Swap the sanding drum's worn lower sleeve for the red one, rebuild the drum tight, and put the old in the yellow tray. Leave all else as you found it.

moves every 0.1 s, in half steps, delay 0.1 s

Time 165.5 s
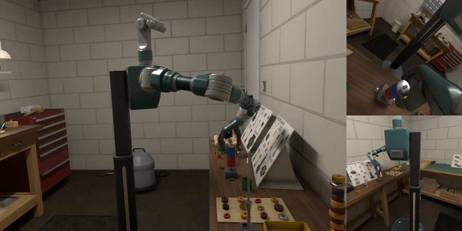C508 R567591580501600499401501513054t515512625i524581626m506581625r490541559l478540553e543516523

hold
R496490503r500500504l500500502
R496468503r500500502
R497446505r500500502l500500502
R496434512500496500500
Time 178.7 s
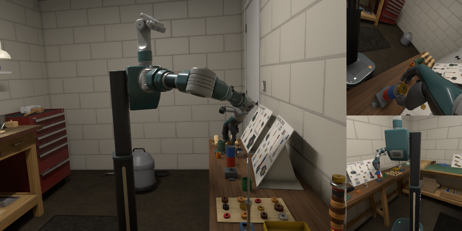C508 R567585580499600499459500591039t515520625i524574625m507574626r490540566l478539560e526510505

R497502501499378497500
R497500501499378497500e566498573
R497500501496378498500t500503500i499497500m500497500e561490575
R498498499496378498500t500506500i499495500m500494500e552484571
R498498499498380499500i500495500
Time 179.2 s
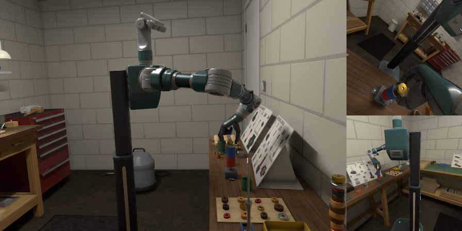C508 R567585580500600501400500506038t515520625i524573625m507574626r490540566l478539560e544510523

R497498501498400499500t500505500i500495500m500494500e525488539
R497498501499428497500t500505500i500495500m500494500
R498498499498460499500t499500500i500495500m500494500
R498500499498486499500i500495500m500494500
Rt500505499i500499500m500498499
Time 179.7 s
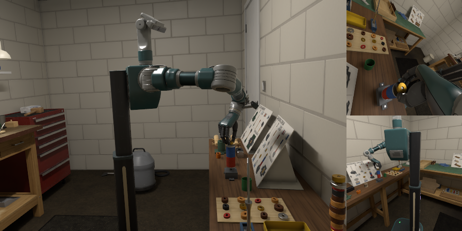C508 R567585580499600501423500436024t516526625i524566626m507564626r490540566l478539560e550508532

R499500502t501514497i499497499m500497498r500501498l501501498
R501500503500504500500t502520495i499495498m499494497r500500497
R499500502500528500500t502519494i499493497m499493496l501501497
R498500499498558499500i499491497m499491496r500500497
R498500499500588500500t502517495r500500497l501500498e480506468
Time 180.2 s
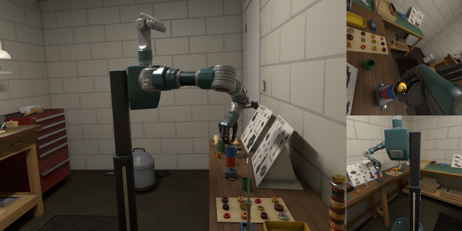C508 R567585580500600500419500441021t515529624i524565625m506564625r490540564l479540558e550508532

R498500499500610500500m500491497r500500497l500500498
R498500499500622500500t503517495r500500497l500500498
R498500499500626500500e444504428
R498500499500626500500t504517495r500501497l500501498
R498498499501624498500
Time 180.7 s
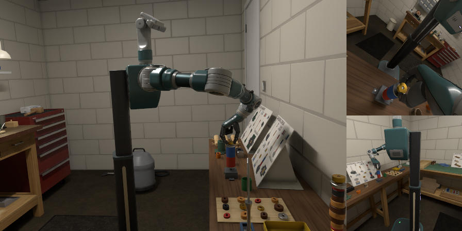C508 R567585580500600500405500531021t514528624i524565625m506564625r490540560l479540554e541510520

R498498499503624499500e419498426
R498498499503624499500r500501498l500501498
R497496501503614499500
R497496501503602499500
R496496503502590501500t504517495i498490497r499501499
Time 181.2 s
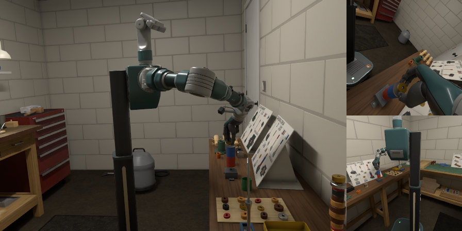C508 R567585580500600499483501599021t515529624i524565625m506564625r490542557l478541552e521509502

R496496503502578501500
R496496504501568498500e470490483
R494494504501564498500
R493494505502562501500
R493496505502564501500
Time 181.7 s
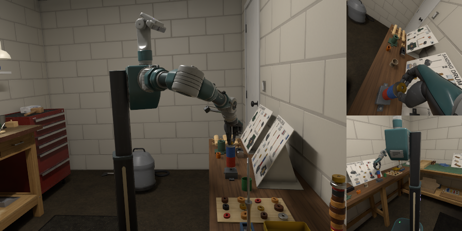C508 R568586579500600499550501586021t516529624i523565625m506563625r489542556l478542551e511508496

R492496507500566500500
R492496507500568500500
R493496505500576500500
R495496506499586502500
R495496506499596502500
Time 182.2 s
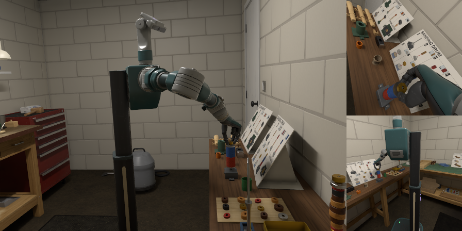C508 R568586579499600500591501541021t515529624i523566625m506564625r489542556l478542551e513510497

R496498504499608502500
R496498503499618502500e597530575
R498498504497624501500t502517495r500501500
R498498504497624501500e585532589
R499498502497624501500
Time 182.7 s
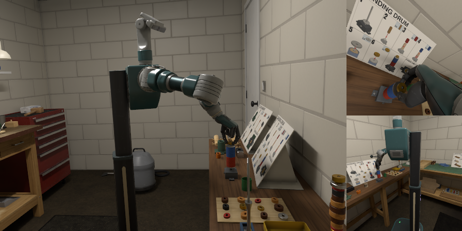C508 R567586579499600501585501447021t516528624i523565625m506563625r490542556l478542551e534518513

R499498502497614501500t501511497i499494498m500495498e550516565
R499498502497582501500t501503500i500499500m500499500e534498544
R499498502497546501500t501500500i500501500m500501500
Rt501499500i500502500m500502500e507494508
R497498501500498500500t501499500i500503500m500502500e504484502
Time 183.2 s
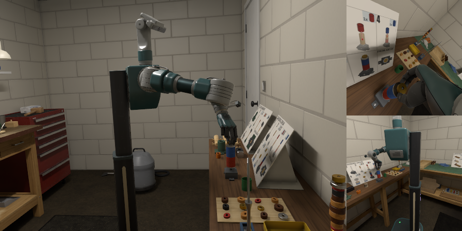C508 R567585580500600500519500402023t515526625i523565625m506564625r490543556l478542551e545521527

R497498501500472500500t501499500i500503500m500503500e500468491
R497498501500444500500t501494499i500507500m500508500r500499502l500499501
R496498503501412498500t501493499m500508500r500498505l500500503e474466458
R494498504501390498500t500495500r500499504l500499503
R493498505501380498500r500497504l501498506
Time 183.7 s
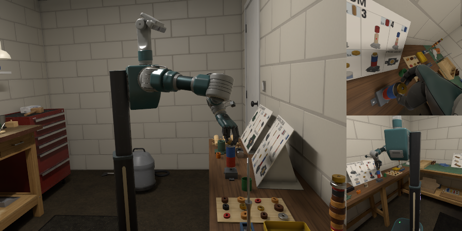C508 R567585580500600500552500415036t516521624i523572625m506571625r490542558l478541552e544515523

R493498505501378498500t499500501r500498504
R493496505501376498500l500500503
R496496504502380496500t500501500l500500502
R496496503502394496500r500500502
R499496502504408497500
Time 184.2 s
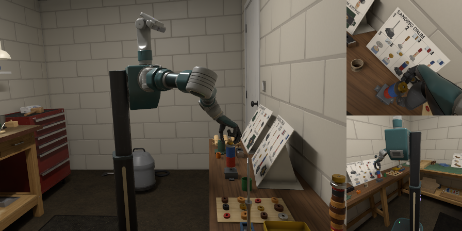C508 R567586580499600499600501506040t515519625i523574625m506574625r490539564l478540558e522510502

R499496502504418497500r500501501l501500501
R501496503504428497500r500501501
R500498500502436496500
R502498501501438498500
R500498500501440498500
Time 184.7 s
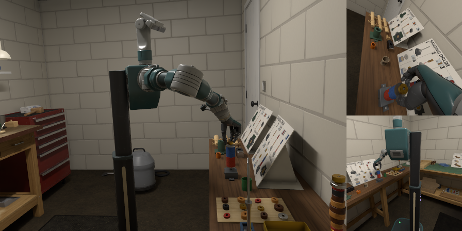C508 R567585580500600499571501570039t515520625i523574625m506574625r490540566l479539560e511507496

R502500501501440498500
R501500498499438497500
R500500500498438499500
R497500501498428499500
R498500504500412500500
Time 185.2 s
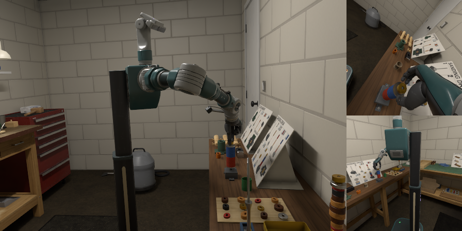C508 R567585579500600499523501597039t515520625i523574625m506574625r490540566l479539560e515506498

R498500504500400500500
R498500504500388500500e569530550
R497500501498382499500
R497502501498378499500
R497500501498378499500e576504576
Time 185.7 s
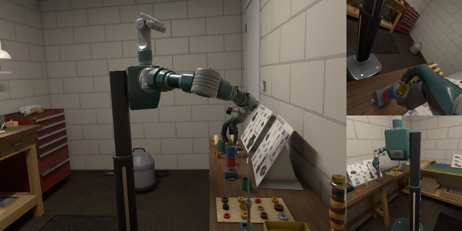C508 R567585580500600500437500578039t515520625i523574625m506574625r490540566l479539560e531511509

R496500503498378499500
R497500501496378498500t500504500i500497501m500496500e561484575
R498500499496376498500t500506500i500496501m500495500
R500498500496384498500i500496500m500495500e539484557
R500498500498406499500t500505500i500493500m500495500
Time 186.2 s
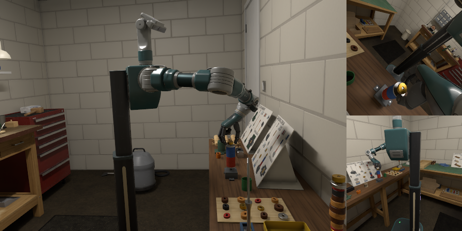C508 R567585580500600501402500480034t515523625i523572626m506571625r490540566l479539560e547510527

R498498499498434499500t500505500i500494500m500495500
R498498499498466499500t500505500i500494500m500495500
Rt499500500i500493500m500494500
Rt500505499i500497499m500498499
Rt500512497i500495498m500496498r500501498l500500498
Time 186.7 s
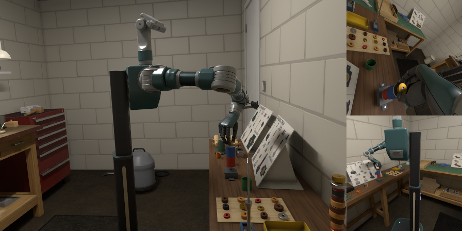C508 R567585580499600501424500435023t516526625i524564626m506565626r490540566l479539560e550508532

R498500504498508499500t501519494i499493497m500493496r500500497
R496500503498534499500t501519494i499492497l501500497
R497500501500564500500i498491497m500491496r500500497e489504481
R497500501501594498500r500500497l501501497
R497500501501612498500
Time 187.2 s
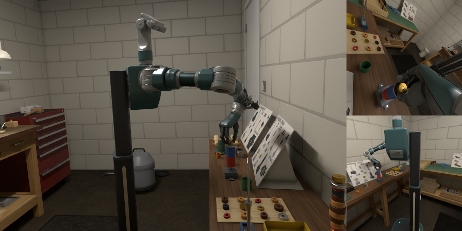C508 R567585580500600500411500454021t515528624i524563625m506565625r490540563l479539557e549509531

R497500501502622501500r500500497l500500498e455510437
R496500503502624501500t502518495l500500498
R498500504500624500500
R499498502500622500500r500501498l500501498e426494425
R499498502503622499500
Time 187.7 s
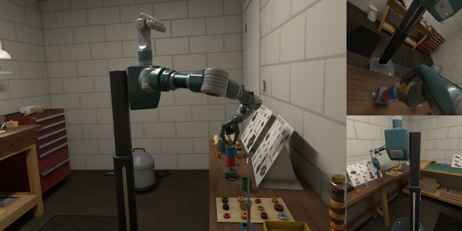C508 R567585580500600499417500556021t516529624i524563625m506565625r490540559l479540553e537511515

R499498502503620499500
R499496502503610499500r500501498l500501498
R498496504500600500500
R498496504500586500500
R498496504503574499500r499502499e460490478
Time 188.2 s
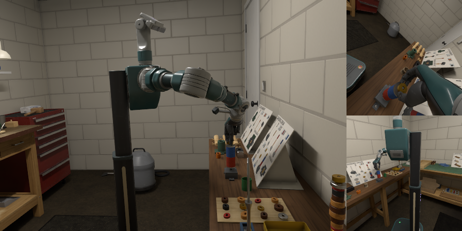C508 R567586580500600499496501600021t516529624i524564625m506565625r490541557l478541551e517509500

R497496505503566499500
R496494504502562501500
R496496504502562501500
R496496504500564500500
R496496504499566502500
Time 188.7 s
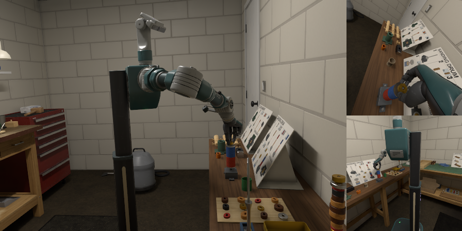C508 R567586579499600500561501579021t515529624i523563625m506565625r490543555l478542551e510509496

R496496504499570502500
R496496504499578502500
R496496503499588502500
R496498503499600502500
R497498501497612501500e590526561
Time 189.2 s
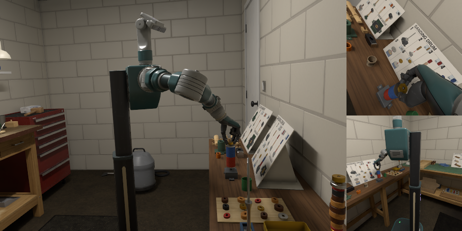C508 R567586580499600500597501524021t514529624i523563625m506566625r490543555l478542551e516512499

R497498501496622503500
R498498499496626503500t504517495m500489496
R498498499496626503500e578538586
R498498499496624503500e564528579
R498498499496608503500t501510498i499495499m500494498e548510564
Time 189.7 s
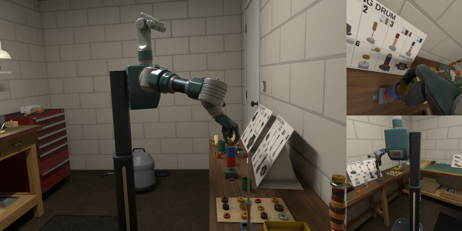C508 R567586580500600502576501435021t515529624i523564625m506565625r490543555l478542551e538521518

R496498498496574503500t499501500i500499500m499500500e531492540
R496498500496540503500t499500500i500501500m500501500
R496498500t500499500i500502500m500502500
R496500500499492502500t501499500i500503500m500502500e503482499
R496500500499466502500t501498500i500503500m500503500e501460489
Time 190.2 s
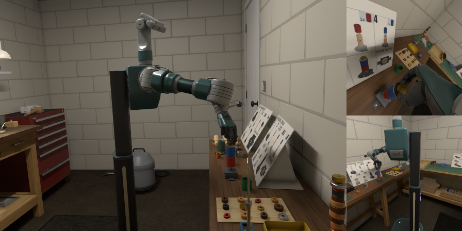C508 R567585580501600500517500401024t514527625i524565626m506567626r490543555l478542551e545522527

R495498502499436502500t500493499i500508500m500508500r500499502l500499501
R495498502500406500500t500492499m500506500r500498506l501498505
R494498504501388498500t500494500r500499504l500498504
R494498504501380498500t500499500r501497504l501499506
R494498504501378498500r501498504
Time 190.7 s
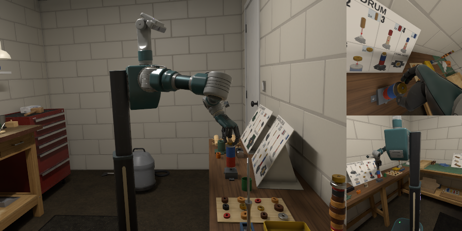C508 R567586580500600500572500431040t515519624i524573626m506574625r490541560l478540554e540514519

R496496504501378498500l501500504
R496496504502384496500r500500502e397474424
R496496503504396497500r499500502
R497496501504408497500
R499498502504420497500
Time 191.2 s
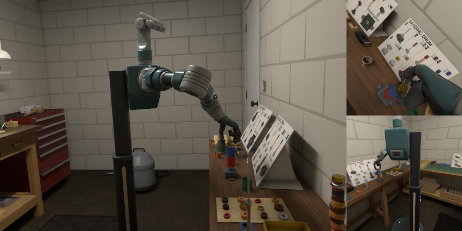C508 R567586580499600499596501527039t515519624i524574626m506574626r490539564l479540559e518508500

R502498501502432496500r500501501
R502498501501438498500
R502498501501440498500
R501498498501442498500
R501500498501440498500
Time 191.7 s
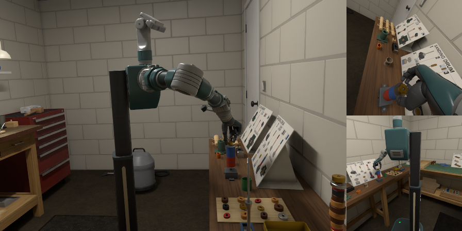C508 R567586580500600499561501579039t515519624i524574626m506574626r490540566l479540559e511506496

R500500500498438499500
R499500502498438499500
R499500502498426499500
R497500501500412500500
R498500504500398500500
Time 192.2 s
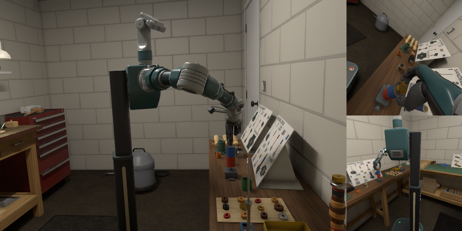C508 R567586579500600499508501600039t515519624i524574626m506574626r490540566l479540559e518506500

R498500504500388500500
R498502504500380500500e573538561
R497500501498378499500
R496502500498378499500e571514573
R497498501498378499500
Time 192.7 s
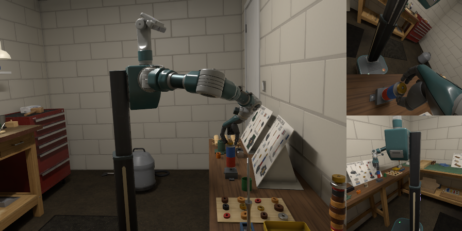C508 R567586580500600501420500560039t515519624i524574626m506574626r490540566l479540559e535512513

R497500501496378498500t500504500i500495500m500495500e559486574
R498500499496376498500t500505500
R500496500496386498500i500494500m500495500
R500498500498408499500t500504500i500494500m500494500e522486536
R498498499498438499500t500504500i500494500m500495500
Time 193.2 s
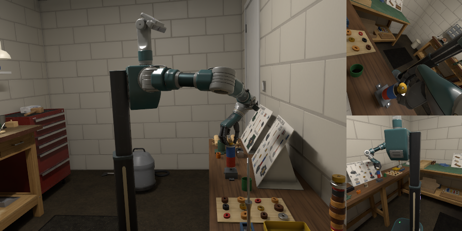C508 R567585580499600501409500459030t515524624i524569626m506569626r490540566l479540559e549510530

R497498501498470499500t500504500i500494500m500494500
Rt500501500i500499500m500499500
R499500502499498497500t500505499i499496499m500497499
Rt500512497i499493497m500495497r500500497l500500498
Rt501517495i499490497m500492496
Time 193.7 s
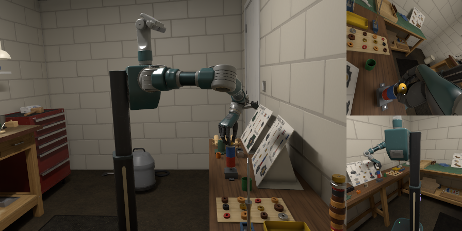C508 R567585580500600500424500435024t516526625i524565626m506565626r490540566l479540559e550508533

R499498502500512500500r500500497l501500497
R499498502500536500500t501516495i498490497m500491497r500500497
R499500502500566500500i498489497l501501498
R497500501500596500500t502516496r500500497l500500498e478512464
R496500503500616500500t503515496r500500497l500500498
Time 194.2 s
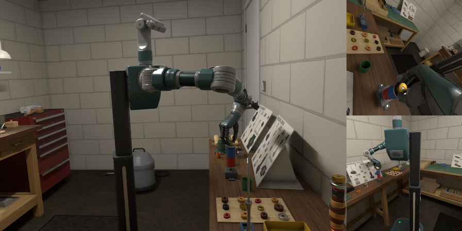C508 R567585580500600500414500449021t514528624i524564626m506565625r490540562l479540556e549509531

R498500504500624500500e455504437
R498500504502624501500t504516496r500501497l500501498
R499500502503624499500
R499498502501624498500e424500424
R499498502501624498500r500501499l500501498
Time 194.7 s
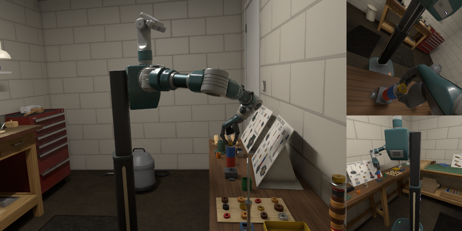C508 R567586580500600500418500557021t516528624i524564626m506564625r490541558l478541553e537511515

R501498503503620499500
R499496502503610499500
R498496504503600499500t501516495r499501499e436488459
R498496504503586499500
R497496505503572499500
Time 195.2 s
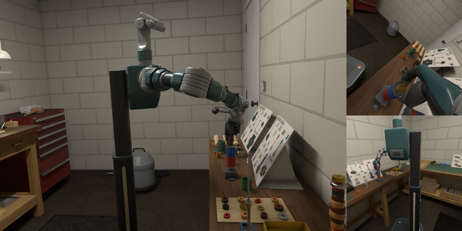C508 R567586580500600499506501600021t516527624i524564626m506563625r490542556l478542551e518509500

R497496505502564501500
R496496504502562501500
R495496506502564501500t502518495i498491497m500494497r500501500
R495496506500566500500
R495496506499566502500
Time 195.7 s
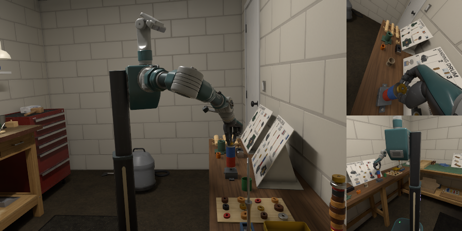C508 R568586580500600500562501578021t514527624i524563626m506563625r490542556l478542551e511509496

R496496504499570502500t505518495
R496496504499580502500
R497496505499592502500
R498498504499604502500t507517495m499492497e576522549
R498498504499616502500
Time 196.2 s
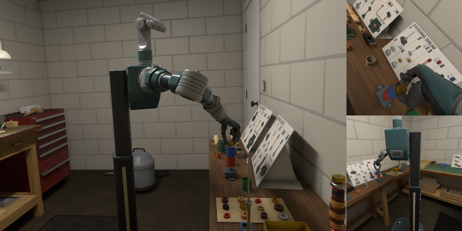C508 R568586579499600500598501521021t513527624i524563626m506564625r490543556l478542551e517513499

R499498502497622501500
R499498502496624503500e590536588
R500498500496626503500
R500498500496626503500t505517496e560528577
R499498502496602503500t502508498i499496499m500497499e544504555
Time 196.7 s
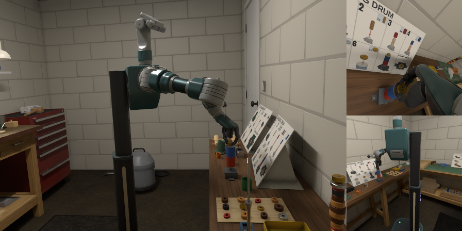C508 R568586580500600501565501424021t515527624i524563626m505563625r490543556l478542551e539521519

R499498502496566503500t500501500i500501500m500501500e528490534
R499498502499534502500t500499500i500501500m500501500
R497498501t501498500i500502500m500501500
R496498500499488502500t502498500i500502500m500501500e503478499
R496500500497460501500t501497500i500503500m500503500e501460489
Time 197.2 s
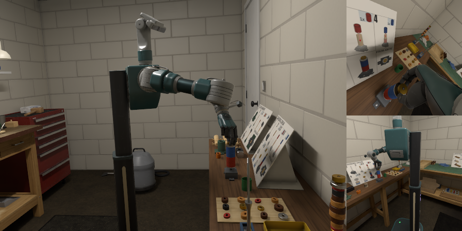C508 R568586580501600501517501401026t514525624i524565626m505566625r490543556l478542551e545522527

R495498502499428502500t501494500i500509500m500509500r500498503l500499501
R492500503500400500500t500495500i500507500m501509500r500498506l501498505e466466447
R492498503500384500500t500497500m501505500r500500505l500498504
R492498503501380498500r500500503l501498504
R494498504501378498500r500500502l501499504
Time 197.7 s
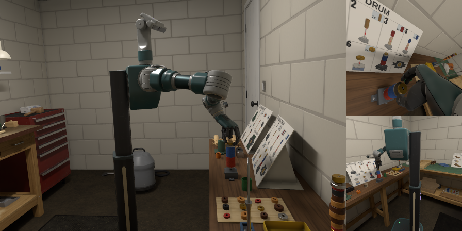C508 R567586580499600500575501434040t515519624i524574626m506575625r490541561l478540555e540513518

R494498504501378498500r500500502l501500504
R496496504502386496500r500500502
R496496503502400496500r500500502
R499498502502412496500l500500501
R499498502503422499500
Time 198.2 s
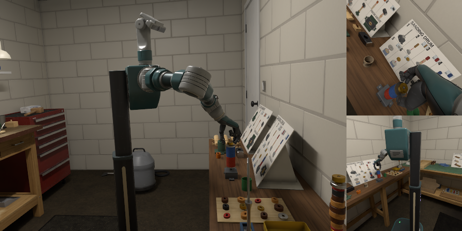C508 R567586580499600499595501530040t515519624i524574626m506574625r490541564l479539559e517509499

R500498500503432499500r500499501
R501498498503440499500
R501500498501442498500r500499501
R502500501501442498500
R502498501499440497500
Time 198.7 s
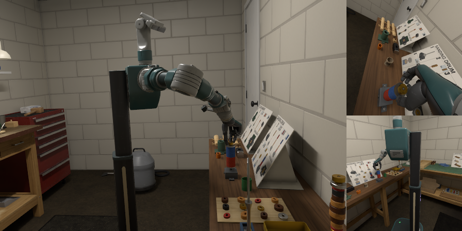C508 R567586580499600499560501580040t515519624i524574626m506574625r490540566l479539560e511507496

R500500500499440497500
R499500502500438500500
R497500501500426500500
R497500501498410499500
R497502501498398499500e556532539
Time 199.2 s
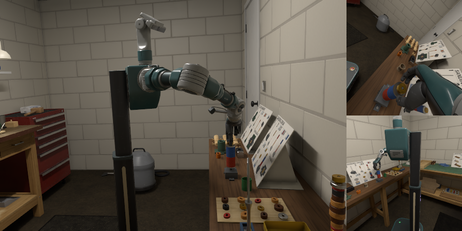C508 R567586580500600499506501600040t515519624i524574626m506574625r490540566l479539560e518507500

R498500504500388500500
R496502503500380500500
R499500502498378499500e581502574
R499500502498378499500
R499498502498378499500e568494579
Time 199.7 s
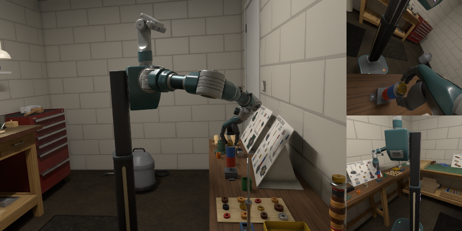C508 R567586580500600501426500567040t515519624i524574626m506574625r490540566l479539560e536512514

R497500501496376498500t500505500i500494500m500495500e557488573
R498498499496376498500
R498498499496388498500t500505500i500494500m500495500e534488553
R498498499496412498500t500504500i500493500m500495500
R497498501499442497500t500504500i500493500m500495500
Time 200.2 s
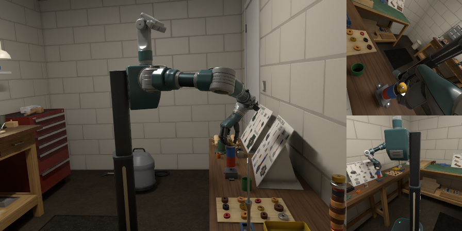C508 R567586580499600501406500466031t515523624i524569626m506570625r490540566l479539560e549509530

R497500501498472499500t500504500i500493500m500495500
Rt500504500i500498499m500497500
Rt500505499i499495498m500498499
Rt501512497i498492497m500495497r500500498l500500498
R499500502500512500500m500494497r500500497l501500497
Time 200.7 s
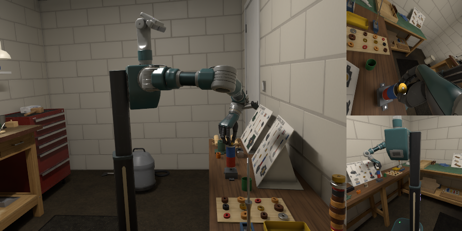C508 R567585580500600500424500435023t515527625i524564626m506565626r490540566l479539560e550509533

R499500502500538500500t501512497i499491498m500493498
R499500502501570498500r500500497l501501497e486506475
R499500502501600498500i499490498r500500497
R499500502500616500500t503514496i498490497m500491497l500500498e464508446
R499502502502624501500t503515496i497489497r500500497l500500498
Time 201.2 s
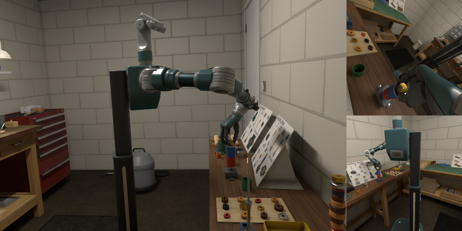C508 R567586580500600500403500475021t514528624i525563626m506566626r490540562l479540556e548510528

R499500502500624500500t503516495m499490496l500500498e444502429
R499500502501624498500r500501497l500501498
R501500503501624498500i498489496l500501498
R501498503503626499500e416496427
R501498503503620499500r500501499l500501498
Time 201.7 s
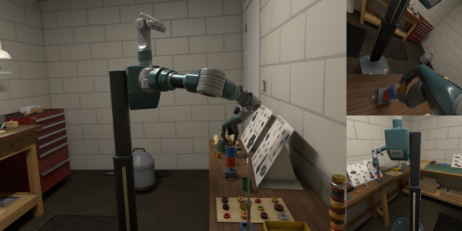C508 R567586580500600499434501575021t515528624i524563626m506565625r490541558l478541553e532511510

R501496503503610499500
R499496502503600499500
R499496502501586498500r499501499
R498496504501572498500
R498496504501564498500
